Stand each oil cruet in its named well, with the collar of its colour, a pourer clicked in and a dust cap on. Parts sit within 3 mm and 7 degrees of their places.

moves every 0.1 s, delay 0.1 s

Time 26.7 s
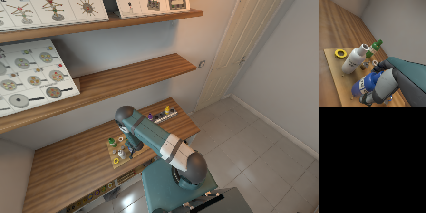C549 R436740335500600500418500557063t515508624i521587626m504585625e462599322

Rt500511500i500489500m500488500
Rt500508500i500490500m500495500
Rt500502499i500498499m500499499
Rt501509498i500497498m500497498
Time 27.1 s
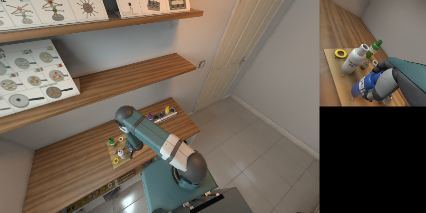C549 R436740335500600500418500557044t515517625i521575626m504576626e462599322

Rt501514497i500494498m500495498
hold
Rt500515498i500490499m500492499
hold
hold
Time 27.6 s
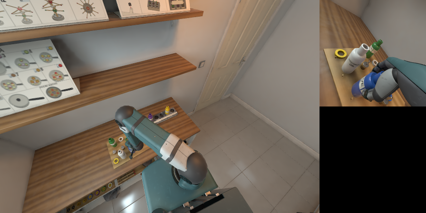C549 R436740335500600500418500557043t516518624i521575625m504576625e462599322

Rm501493498
R500499500
R500492500
R503483502
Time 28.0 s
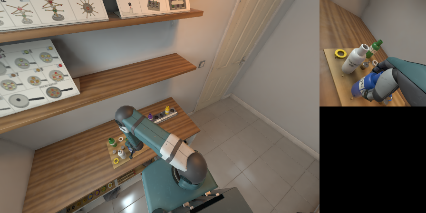C549 R436740335500600500418500557043t515517624i522575625m504576625e462599322

R512475510500504500500
R523472519500507500500
R533477527500511500500
R540484532500513500500
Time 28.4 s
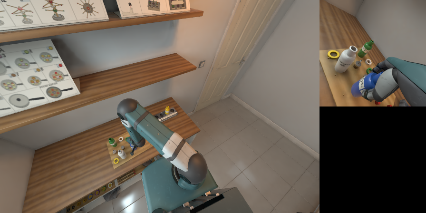C549 R442729340500600500422500563043t515517624i522575625m504576625e466590324

R544489535500514499500
R545491536500515499500
R545491536500515500500
R546491536500515500500
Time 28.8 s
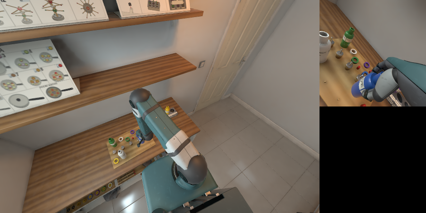C549 R460725354500600500437500578043t515517624i522575625m504576625e479584334

R546492537500515499500
R545492537500514499500
R545492537501514500500
R546491536501514500500
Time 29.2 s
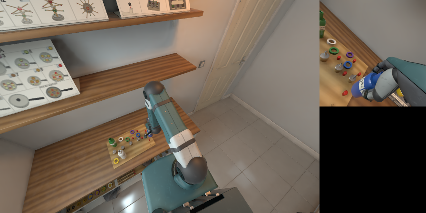C549 R478721369500600499455500589043t515517624i522575625m504576625e494581343

R547491536500514500500
R546491536500513499500
R546491537500513499500
R546491536500512500500
